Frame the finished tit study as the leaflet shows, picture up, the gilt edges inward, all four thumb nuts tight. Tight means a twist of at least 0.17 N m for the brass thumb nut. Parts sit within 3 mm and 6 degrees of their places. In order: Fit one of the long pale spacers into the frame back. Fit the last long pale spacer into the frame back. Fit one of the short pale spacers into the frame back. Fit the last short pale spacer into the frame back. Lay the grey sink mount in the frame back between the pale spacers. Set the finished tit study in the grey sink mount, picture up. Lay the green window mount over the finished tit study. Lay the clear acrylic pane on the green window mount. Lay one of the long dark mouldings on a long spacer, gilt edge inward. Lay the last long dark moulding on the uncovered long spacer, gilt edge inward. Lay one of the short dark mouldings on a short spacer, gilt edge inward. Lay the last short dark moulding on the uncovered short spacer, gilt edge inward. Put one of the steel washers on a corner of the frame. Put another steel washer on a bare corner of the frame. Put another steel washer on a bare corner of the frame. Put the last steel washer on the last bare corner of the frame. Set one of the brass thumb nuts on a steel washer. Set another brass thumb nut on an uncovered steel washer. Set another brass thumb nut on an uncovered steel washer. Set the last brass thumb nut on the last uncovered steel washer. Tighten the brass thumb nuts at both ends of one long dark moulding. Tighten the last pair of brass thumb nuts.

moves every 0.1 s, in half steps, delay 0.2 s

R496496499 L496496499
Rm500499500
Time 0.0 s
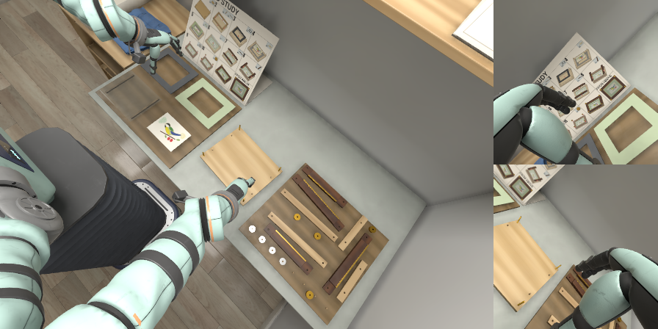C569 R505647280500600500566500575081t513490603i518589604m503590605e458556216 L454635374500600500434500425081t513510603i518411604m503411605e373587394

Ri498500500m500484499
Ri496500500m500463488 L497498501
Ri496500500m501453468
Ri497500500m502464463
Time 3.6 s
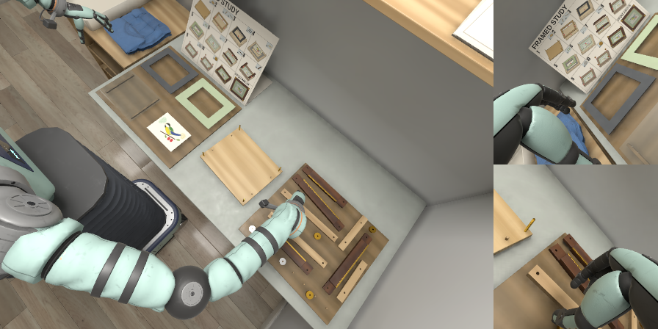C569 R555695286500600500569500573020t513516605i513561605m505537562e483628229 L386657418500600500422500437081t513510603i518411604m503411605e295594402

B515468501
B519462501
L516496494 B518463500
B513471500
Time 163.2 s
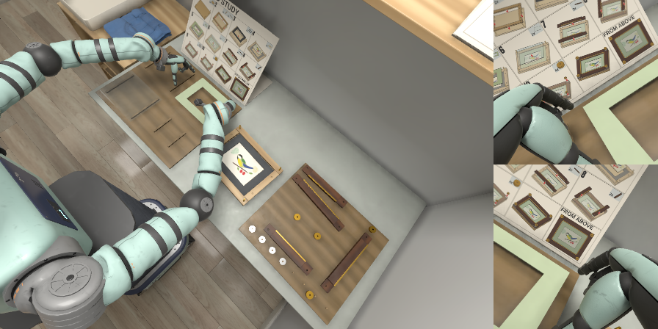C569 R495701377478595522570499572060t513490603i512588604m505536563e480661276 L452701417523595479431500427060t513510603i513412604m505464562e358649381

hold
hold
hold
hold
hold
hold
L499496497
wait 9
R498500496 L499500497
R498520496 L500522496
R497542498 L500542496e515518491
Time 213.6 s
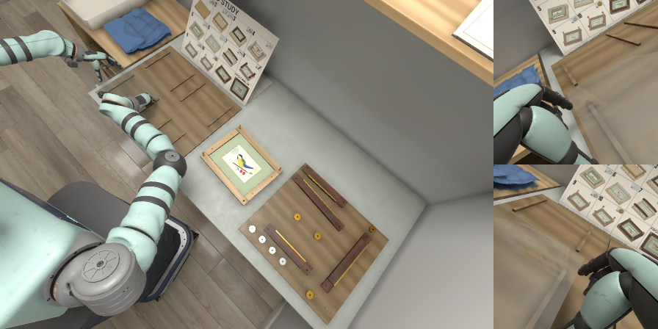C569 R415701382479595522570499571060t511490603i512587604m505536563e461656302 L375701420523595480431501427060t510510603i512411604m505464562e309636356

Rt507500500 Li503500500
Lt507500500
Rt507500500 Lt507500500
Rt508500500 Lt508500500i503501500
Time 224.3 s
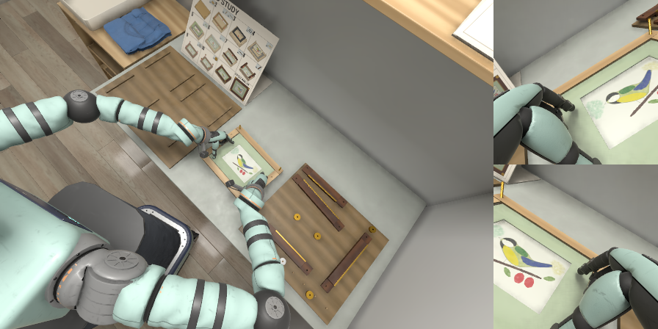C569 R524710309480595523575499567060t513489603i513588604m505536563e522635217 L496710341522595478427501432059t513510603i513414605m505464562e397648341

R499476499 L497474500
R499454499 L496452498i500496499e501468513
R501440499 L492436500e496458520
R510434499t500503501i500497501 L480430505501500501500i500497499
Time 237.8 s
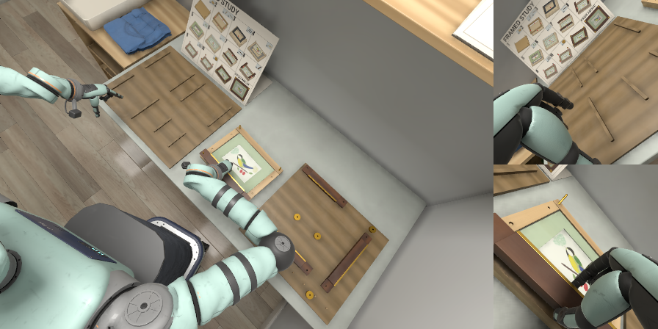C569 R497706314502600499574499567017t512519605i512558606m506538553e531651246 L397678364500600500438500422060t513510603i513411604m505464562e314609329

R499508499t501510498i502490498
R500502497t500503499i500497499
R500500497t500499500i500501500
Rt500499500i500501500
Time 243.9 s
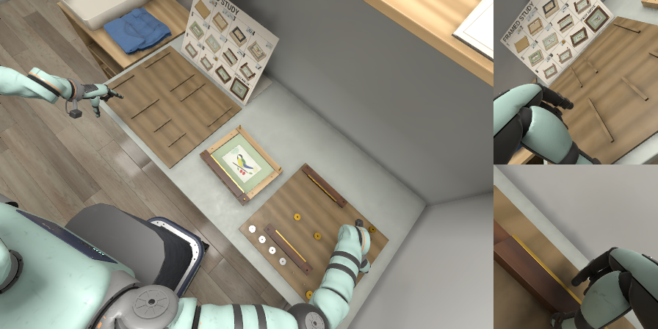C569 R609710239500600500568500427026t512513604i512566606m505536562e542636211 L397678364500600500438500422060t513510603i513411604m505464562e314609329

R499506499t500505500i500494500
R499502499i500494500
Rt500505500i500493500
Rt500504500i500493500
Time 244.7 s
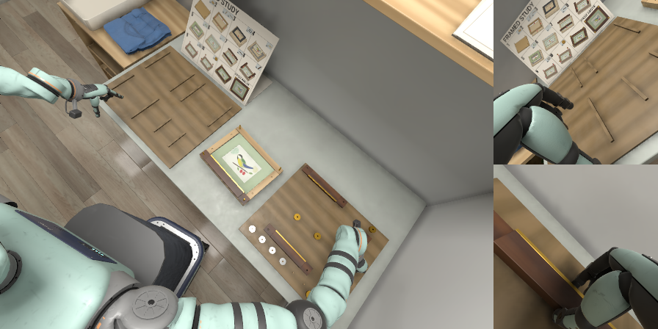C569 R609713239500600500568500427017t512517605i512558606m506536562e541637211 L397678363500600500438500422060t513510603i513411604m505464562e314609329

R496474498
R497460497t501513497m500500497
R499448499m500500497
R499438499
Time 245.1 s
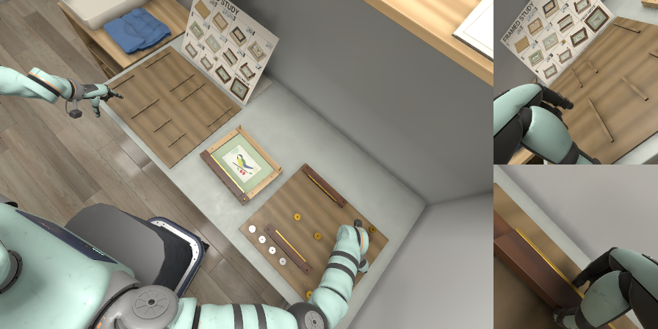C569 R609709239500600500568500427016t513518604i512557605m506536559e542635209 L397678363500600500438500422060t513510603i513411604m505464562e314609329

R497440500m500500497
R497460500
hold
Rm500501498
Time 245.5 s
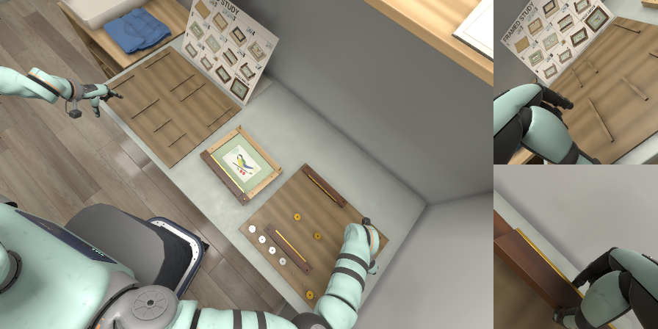C569 R609698239500600500568500427016t513518604i512557605m506536555e542629207 L397678363500600500438500422060t513510603i513411604m505464562e314609329

R499496499
R496496501500496500500
R480494510500472500500
R464494520500444500500
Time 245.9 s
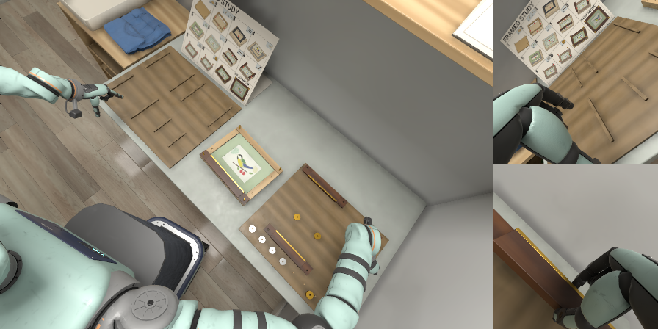C569 R609698240500600500569500428017t513518604i512557605m506537553e542628206 L398678363500600500438500422060t513510603i513411604m505464562e314609329

R455494525500432500500
R453494526501432501500
R455496528501432501500
R455496528501430501500
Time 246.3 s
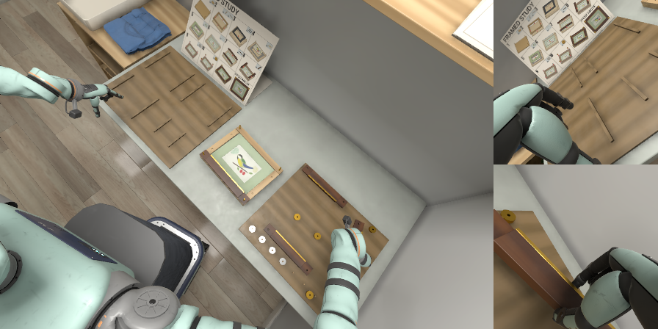C569 R599697246500600500596500472017t513518604i512557605m506537553e540621197 L397678363500600500438500422060t513510603i513411604m505464562e314609329

R453494529501430501500
R455494528501430501500
R455494528501432501500
R455496528501432501500
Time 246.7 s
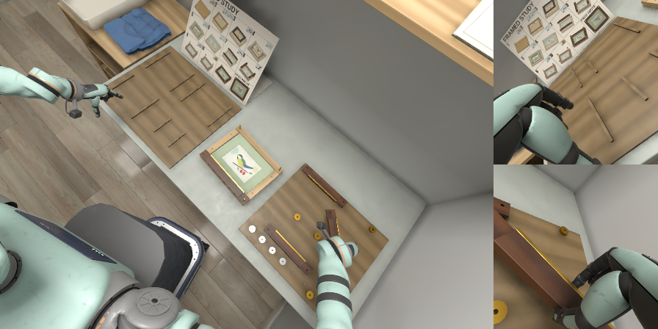C569 R591697251500600499598500517017t513518604i512557605m506537553e537615191 L397678363500600500438500422060t513510603i513411604m505464562e314609329

R455496528501430501500
R456494526501430501500
R453494526501430501500
R453496526501430501500
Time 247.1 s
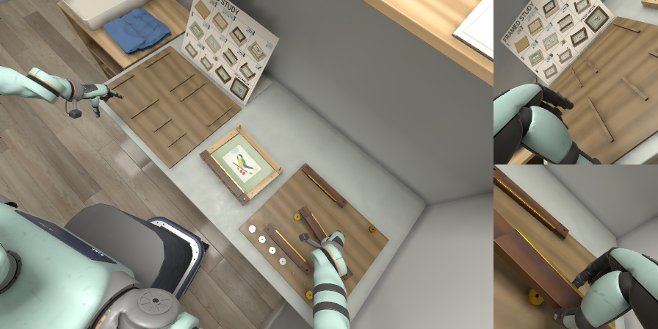C569 R580697258500600499573501569017t513518604i512557605m506537553e536611188 L397678363500600500438500422060t513510603i513411604m505464562e314609329

R455496528500430500500
R456494529500432500500
R456494529501432501500
R455494530503430500500
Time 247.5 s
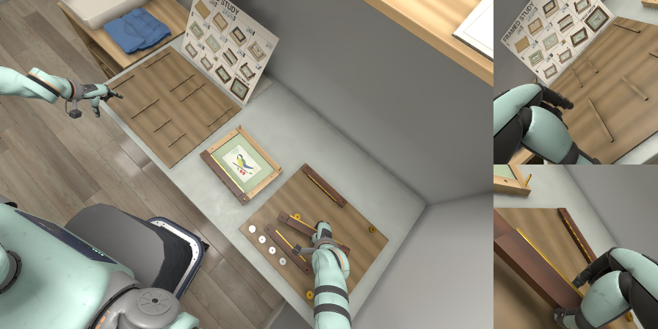C569 R572697263501600498535502594017t513518604i512557605m506537553e536611189 L397678363500600500438500422060t513510603i513411604m505464562e314609329

R453494529503430500500
R455494528501430501500e512530522
R456494529500430503500
R456494529501430501500
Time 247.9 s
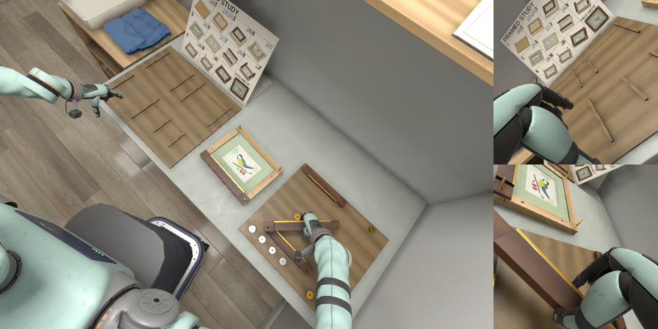C569 R561696270501600499477501597017t513518604i512557605m506537553e538617191 L397678363500600500438500422060t513510603i513411604m505464562e314609329

R455496528501430501500
R455496528500432500500
R455494528500432500500
R455494528500432500500
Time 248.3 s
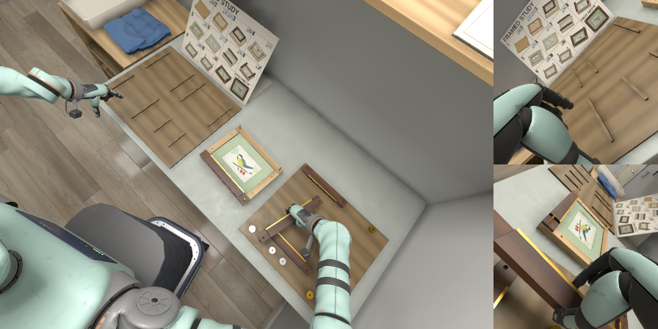C569 R553696276501600500436500577017t513518604i512557605m506537553e541625199 L397678363500600500438500422060t513510603i513411604m505464562e314609329

R456494526500432500500
R455496528500432500500
R455496528499432499500
R455496528499432499500e499516574
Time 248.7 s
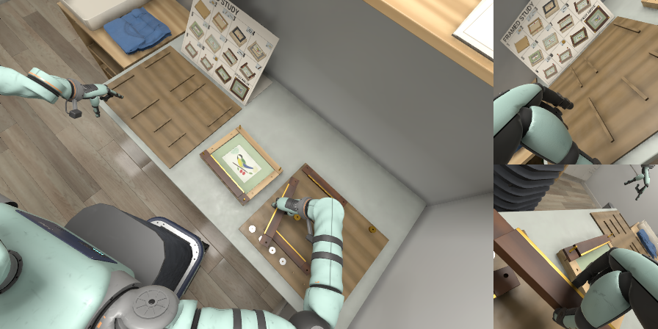C569 R544696282501600501406500535017t513518604i512557605m506537553e542633211 L397678363500600500438500422060t513510603i513411604m505464562e314609329

R456494526500432500500
R456494526500432500500
R455494528499432499500
R458496525499438499500
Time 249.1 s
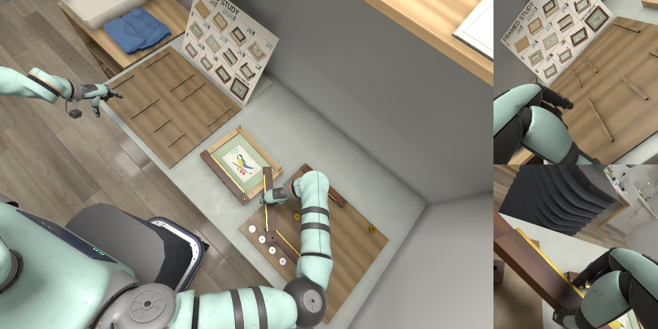C569 R534696288501600501401501483017t513518604i512557605m506537553e541636226 L397678364500600500438500422060t513510603i513411604m505464562e314609329

R472496514500462500500
hold
R499496496500498500500
hold
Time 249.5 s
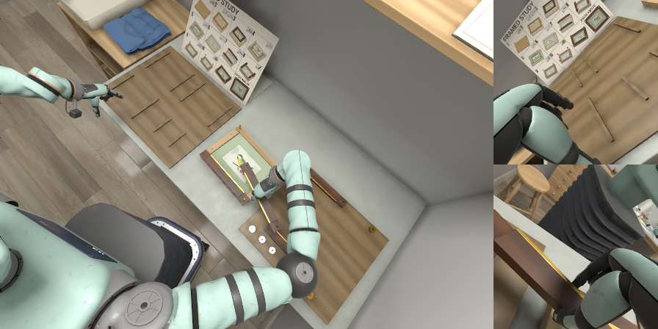C569 R528695292500600501411501454017t513518604i512557605m506537553e539638235 L397678364500600500438500422060t513510603i513411604m505464562e314609329

R499498499 B501499501
B508496510
B521492527
B534488544
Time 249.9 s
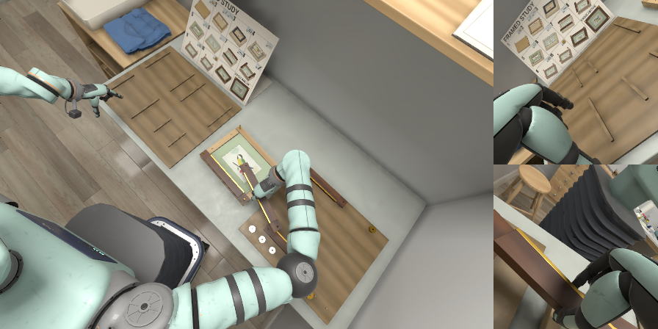C569 R528695294501600502412501453017t513518604i512557605m506537553e541638237 L396678364500600500439500421060t513510603i513411604m505464562e314609329

B543485555
B547483559
B545484555
B536487545
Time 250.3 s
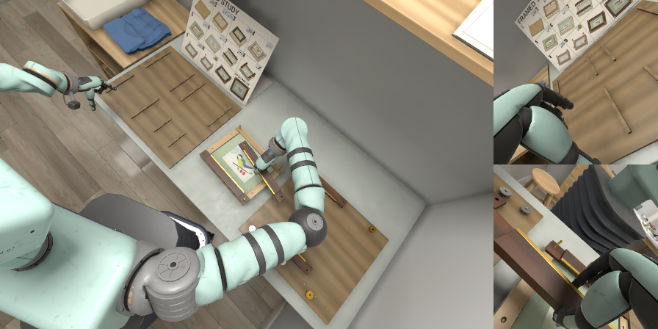C569 R531696326500600501420501440017t513518604i512557605m506537553e551638271 L390679374500600500452500413060t513510603i513411604m505464562e314609326

B523492530
hold
hold
hold
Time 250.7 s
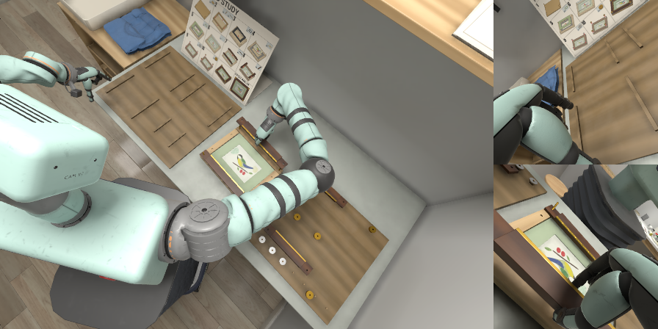C569 R530696345500600501426501433017t513518604i512557605m506537553e556637291 L385679380500600500460500408060t513510603i513411604m505464562e313609323

hold
hold
hold
hold
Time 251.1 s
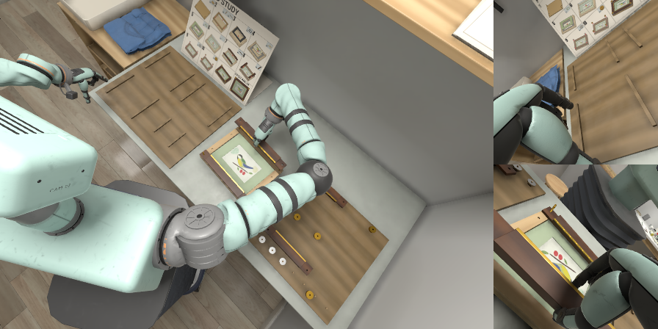C569 R530695344500600501426501433017t513518604i512557605m506537553e555638291 L385678379500600500460500408060t513510603i513411604m505464562e313609324

R499494494
hold
hold
R501508497
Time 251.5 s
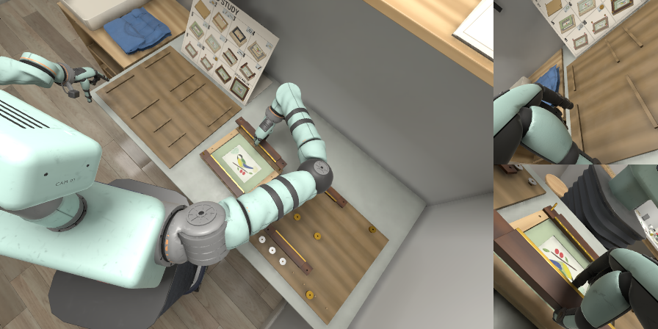C569 R530695344500600501426501433017t513518604i512557605m506537553e555637291 L385678379500600500460500408060t513510603i513411604m505464562e313609324

R500518496499500503500
R499520494500500504500
R501518493
R499510494
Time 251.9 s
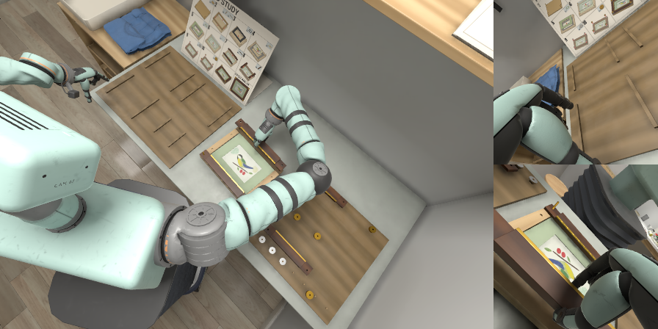C569 R530700343498600501426499433017t513518604i512557605m506537553e555640291 L385679379500600500460500408060t513510603i513411604m505464562e313609324

hold
R499500498t499513498
R499502498
R499504498
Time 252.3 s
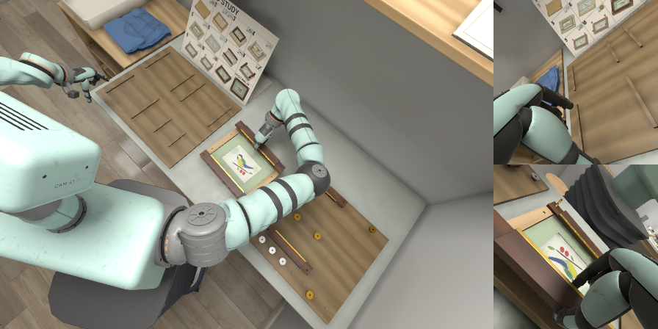C569 R530701342498600501426499433017t512518604i512557605m506537553e555641290 L385678379500600500460500408060t513510603i513411604m505464562e313609324

R499502498
R499502498500498500500
R498504496497498499500t502513497
R499504498
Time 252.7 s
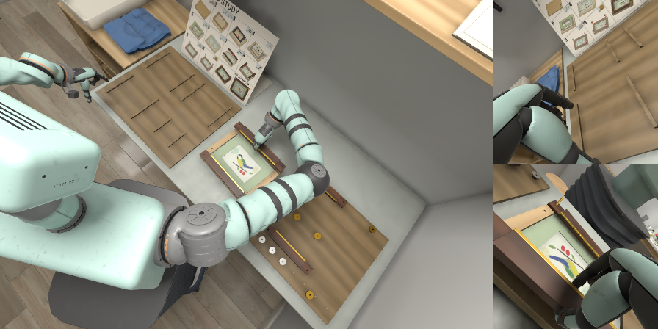C569 R530702343498600501426499432017t511518605i512557605m506537553e554642291 L385678379500600500460500408060t513510603i513411604m505464562e313609324

R502504499499502498500
hold
R501502497500500500500
hold
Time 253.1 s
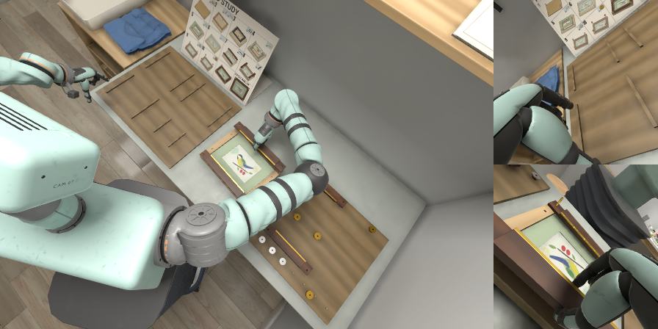C569 R530702343499600500426500433017t512518604i512557605m506537553e554642291 L385678379500600500460500408060t513510603i513411604m505464562e313609324

hold
R501498497
R501496497
R501496497
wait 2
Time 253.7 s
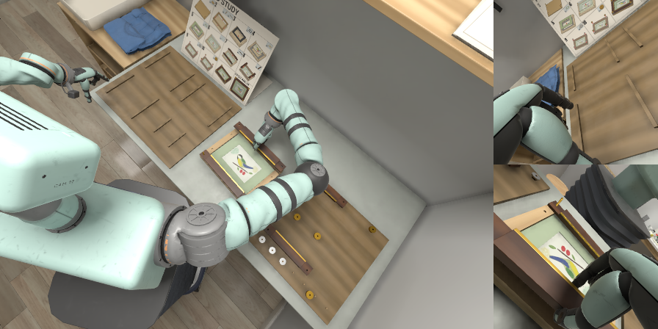C569 R530702343499600500426499433017t512518604i512557605m506537553e554641291 L385678379500600500460500408060t513510603i513411604m505464562e313609324

R502494499499504503500
R502490499500506504500
R500492500500504504500
R499496498
R499500498
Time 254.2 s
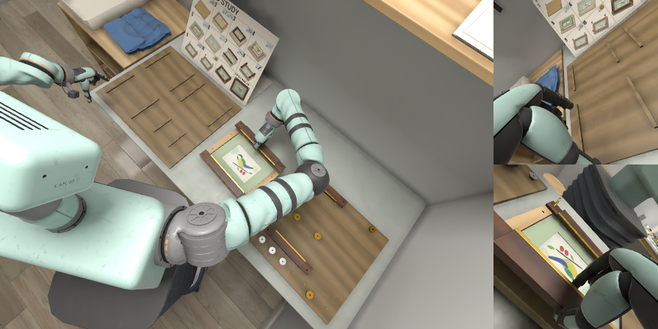C569 R530701343497600500424498435017t512518604i512557605m506537553e555641290 L385678379500600500460500408060t513510603i513411604m505464562e313609324

R499502498
R499502498
R501502497
R501502497499500498500
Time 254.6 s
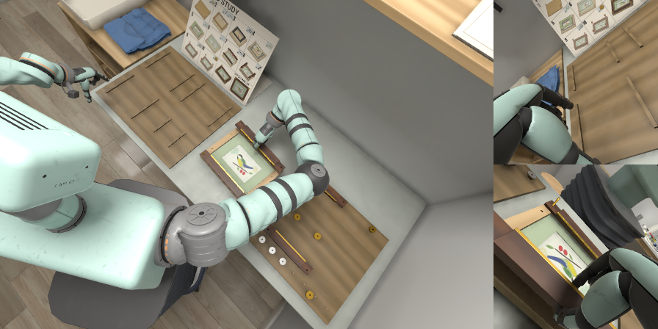C569 R530702343496600500424497435017t512518604i512557605m506537553e554642291 L385678379500600500460500408060t513510603i513411604m505464562e313609324

R499502498
R499500498499500498500
R498498496
hold
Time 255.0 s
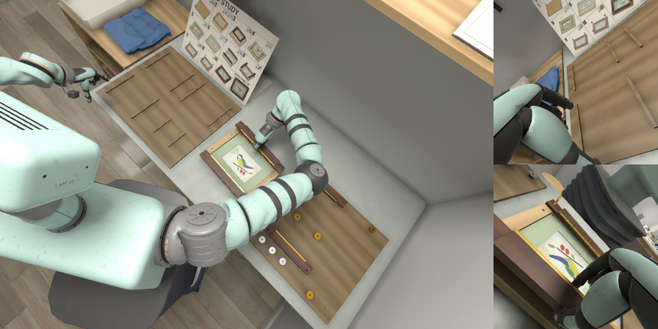C569 R530703343497600499424497435017t512518604i512557605m506537553e554642291 L385678379500600500460500408060t513510603i513411604m505464562e313609324

hold
hold
R499508498
R499520498497500499500t503513497i502488497
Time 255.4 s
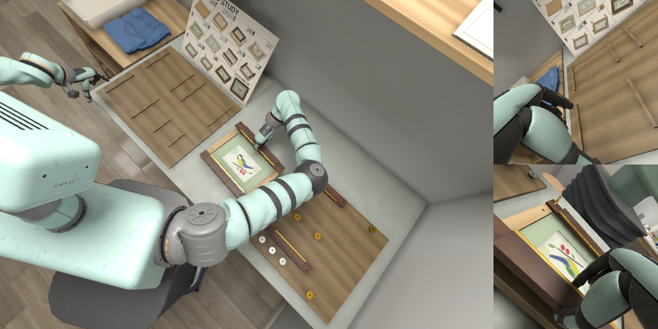C569 R530703343497600499424497435017t512518604i512557605m506537553e554642291 L385678379500600500460500408060t513510603i513411604m505464562e313609324

R499524498
R499520498499500498500
R501514497
R501508497t502510498i501491498
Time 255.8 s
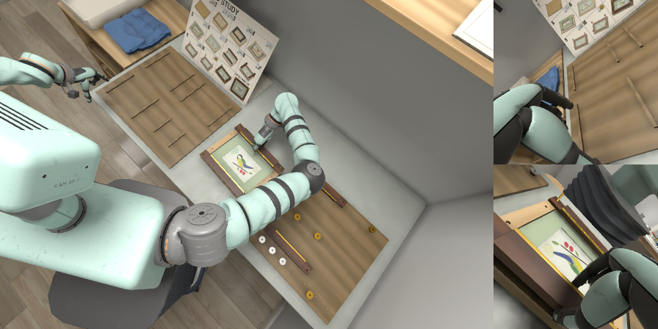C569 R530707343498600497424497435017t512518604i513557605m506537553e552645292 L385678379500600500460500408060t513510603i513411604m505464562e313609324

Rt500503500i500497500
R499500498t500499500i500501500
Rt500499500i500501500
Rt500498500i500502500
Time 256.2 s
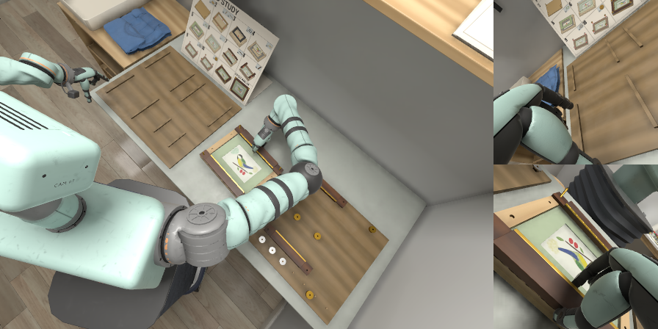C569 R530709343498600498424497435018t512517604i513558606m506537553e552646292 L385678379500600500460500408060t513510603i513411604m505464562e313609324

Rt500498500i500502500
Rt500495500i500506500m500500501
Rt500497500i500506500m500499505
Rm500500505
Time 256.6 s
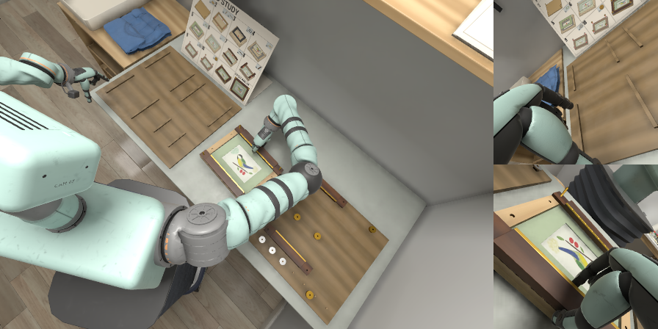C569 R530710343498600498424497435023t512514605i513561606m506537553e552646292 L385678379500600500460500408060t513510603i513411604m505464562e313609324

Rm500500505
Rm500500505
hold
hold
